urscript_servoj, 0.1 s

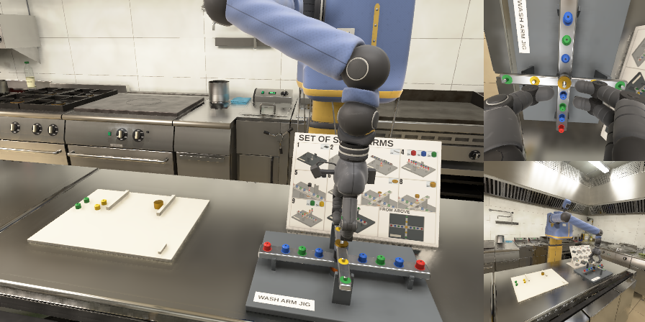R joints 92 21 -111 81 -70 5 -27, 859 -83 138, 0 0 -100, -100 3 0, 32, tips 0 -28 159, 15 26 161, -15 26 160. Torso joints 900. Base. Camera 1563 -193 565, -92 -17 -36, -18 98 0
servoj([1.6131, 0.3626, -1.9456, 1.4221, -1.2195, 0.0830, -0.4699])
rq_move(202)
set_thumb([0.000, -0.028, 0.159])
set_index([0.015, 0.026, 0.161])
set_middle([-0.015, 0.026, 0.160])
set_torso([0.900])
set_base([0.000, 0.000, 0.0000])

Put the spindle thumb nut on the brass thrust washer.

servoj([1.6253, 0.3646, -1.9387, 1.4274, -1.2344, 0.0939, -0.4686])
set_base([0.000, 0.000, -0.0003])
